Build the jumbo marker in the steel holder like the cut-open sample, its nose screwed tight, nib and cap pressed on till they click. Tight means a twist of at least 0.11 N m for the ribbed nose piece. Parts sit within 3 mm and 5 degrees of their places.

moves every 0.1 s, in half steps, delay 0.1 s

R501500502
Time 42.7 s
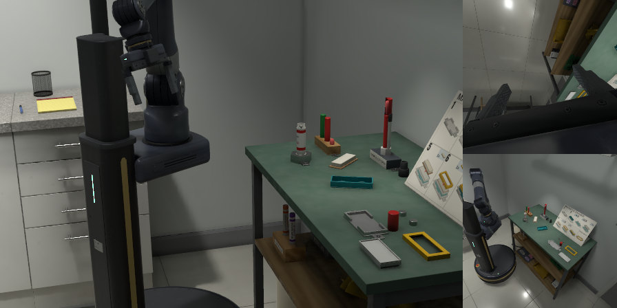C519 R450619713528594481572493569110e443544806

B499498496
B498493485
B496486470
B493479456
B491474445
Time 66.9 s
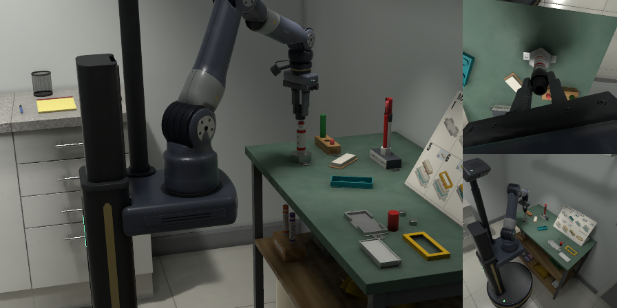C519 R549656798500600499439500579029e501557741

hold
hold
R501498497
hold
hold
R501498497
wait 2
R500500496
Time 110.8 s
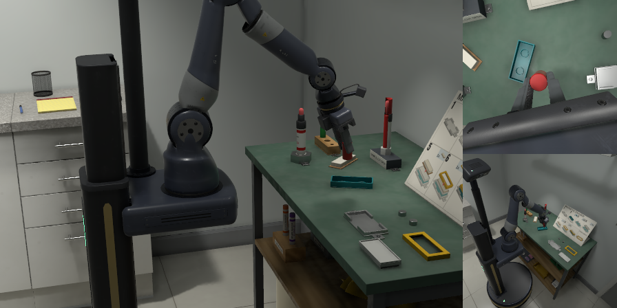C519 R573659730533593515539501408026e492546709

R466468597503490496500
R467468599503488496500
R466468597503488496500
R466470597503490496500
R465470600503492496500
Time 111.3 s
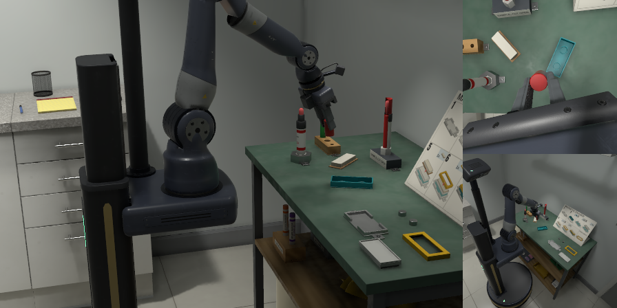C519 R563650756535592520548501412026e484545713

R465472600503492496500
R467474599503490496500
R467476599504490498500
R466480597502492499500
R466486593501494497500
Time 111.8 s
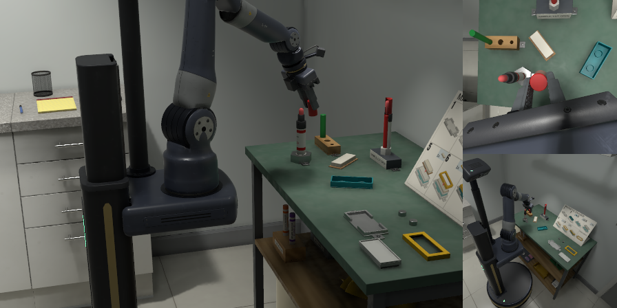C519 R554643783536590524555501416026e483545719

R475494575
R483498551502496499500
R490500525
hold
hold
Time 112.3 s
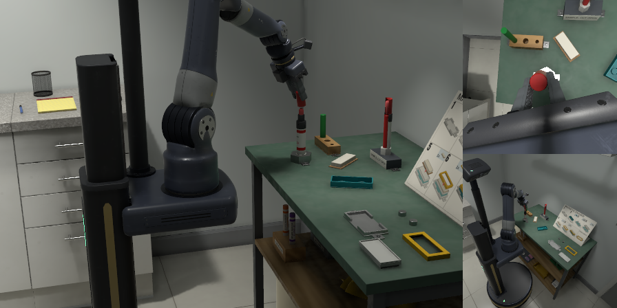C519 R548643798536590525558500418026e485547724

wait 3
R501500497
hold
hold
R500498496
R500500496
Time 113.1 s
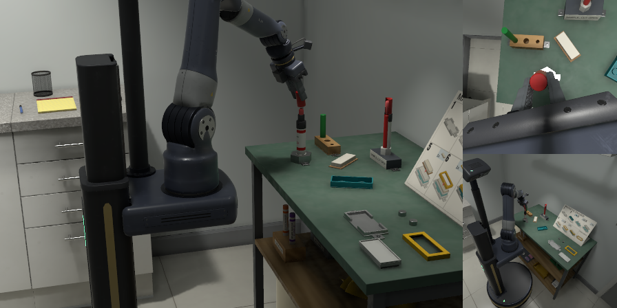C519 R549643798536590525558500418026e485547724

R497504495501500502500
R497508495
R498508496
R498510496
R498510496
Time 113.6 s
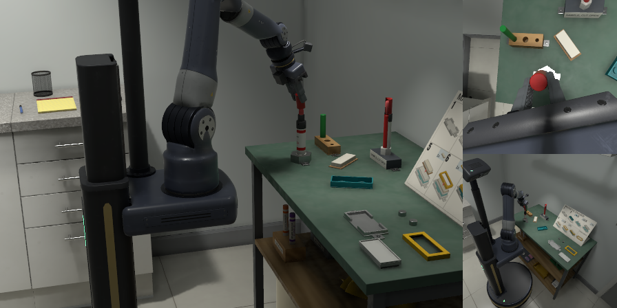C519 R548645798535590526558501418026e485547725

R499510498
R499510498
R499510498
R498508496
R498508496
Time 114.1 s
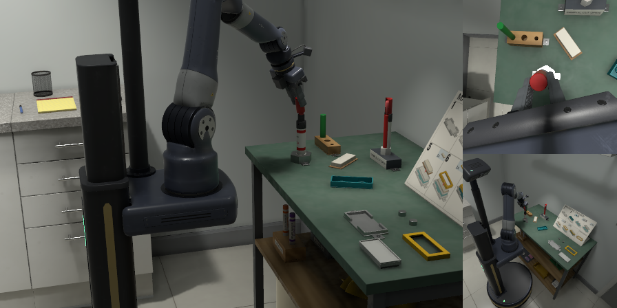C519 R548648797535590526558501418026e486547726

R499508498
R500506500
R503504501
hold
R504500500498500501500
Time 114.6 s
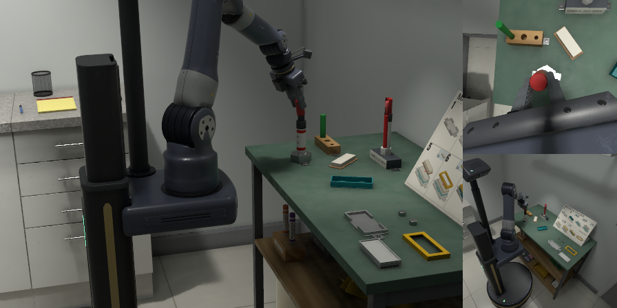C519 R548649798535590526558501418026e487548727

R504502500496500504500
R503506501496500509500
R502506499493500512500
R502506499491500513500
R502508499490500512500
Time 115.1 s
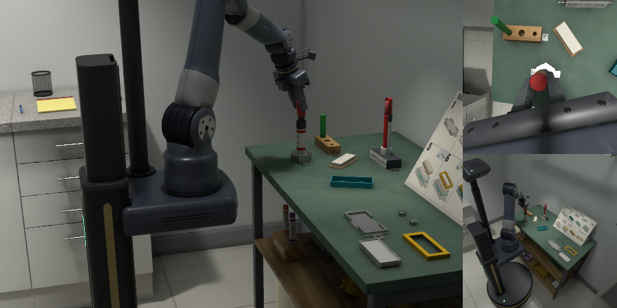C519 R549651798527594520558501418026e490549730

R501508497494500510500
R499508498
R499506498
R498504496
hold
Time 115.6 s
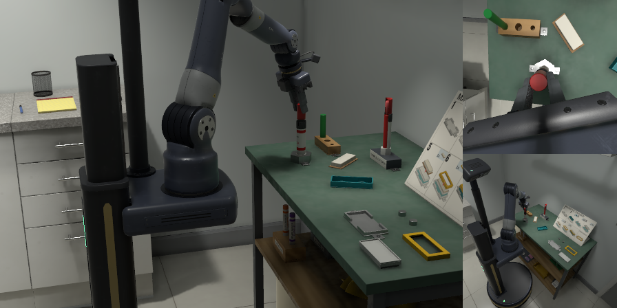C519 R549653798523596517558501418026e492550732

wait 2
R499500498
R499504498
R499510498
R499512498
R499512498498500501500
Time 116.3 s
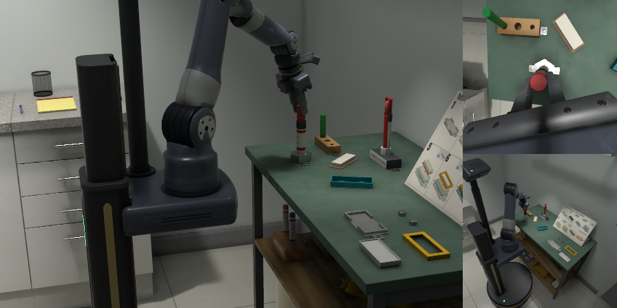C519 R549654798524596518558501418026e492551733

R499518498
R501522497
R499526498
R499530498
R498536496
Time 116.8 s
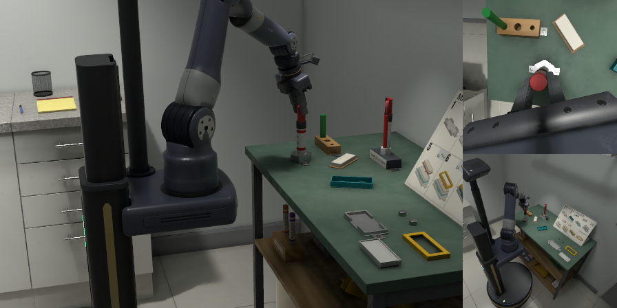C519 R549654798524595518558500418026e492551733

R498540496
R503500501498500501500
R502500499497500504500
R502500499
hold
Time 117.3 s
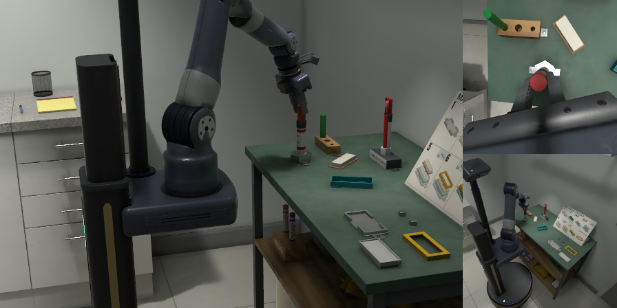C519 R550655799524596517558500418026e493551733

R498500496
hold
R498500496499500503524
hold
R498500496
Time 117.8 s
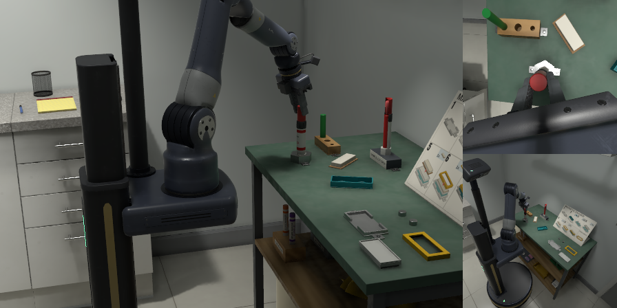C519 R549655798524596517557501418031e493551733

hold
hold
hold
R499496498
R499480498
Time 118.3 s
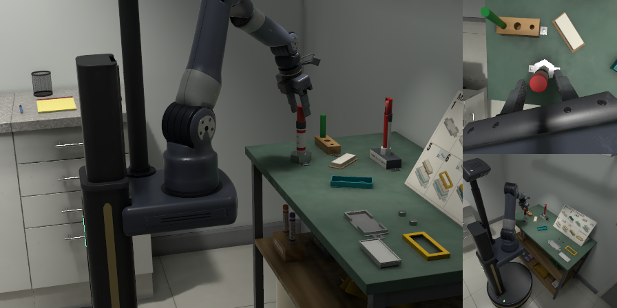C519 R549655798523596517557501418050e493551733

R498460496
R492436488
R482422478
R465432457
R450456440
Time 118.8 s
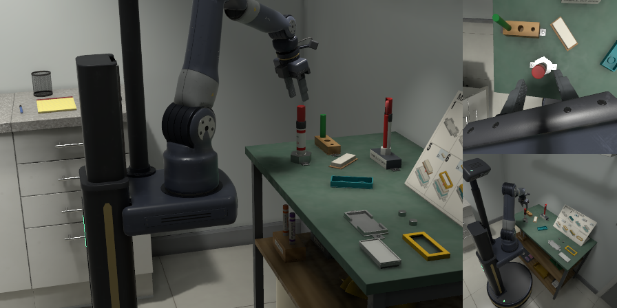C519 R545639794523596517558501418050e485546723

R455474444
R467484461
R483494479
hold
hold
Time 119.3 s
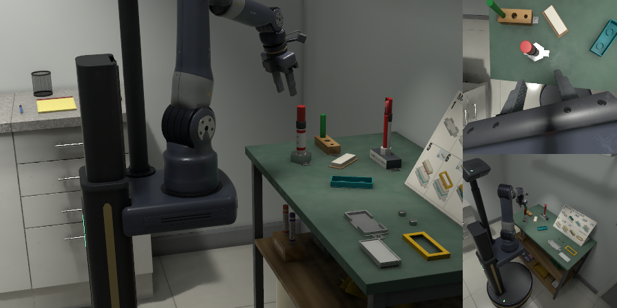C519 R538635785523596517558501418050e477544714

hold
hold
R501498497
hold
hold
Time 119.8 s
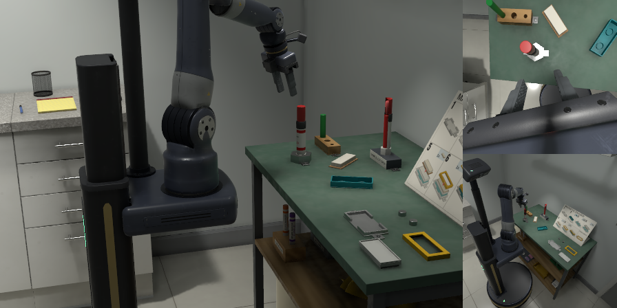C519 R538635785523596517557501418050e477544714

hold
hold
hold
hold
hold
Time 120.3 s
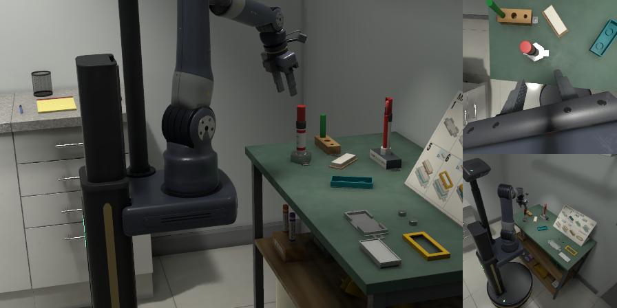C519 R538635785523596517557501418050e477544714

done
